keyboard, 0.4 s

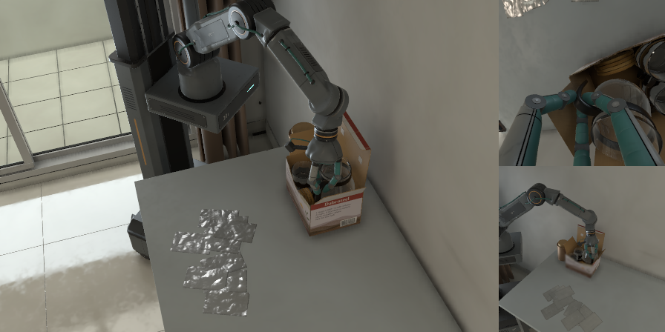R 130 1155 1094, -7 96 -26, 61 25 75, 7, tips 0 -18 145, 7 5 146, -8 5 146. Camera 1323, -4 70 72, 100 5 0

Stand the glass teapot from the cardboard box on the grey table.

> a1 r53 s1 x1 middle -1 -1 1
